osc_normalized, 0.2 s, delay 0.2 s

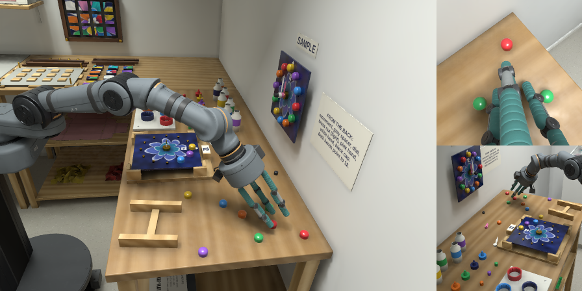R 830 -347 32, 56 -25 -79, 0 -95 31, 42. Camera 551 -884 591, 18 83 -52, 98 -17 6

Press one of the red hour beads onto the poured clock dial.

[0.000, -0.002, -0.025, 0.000, 0.000, 0.000, 0.35]
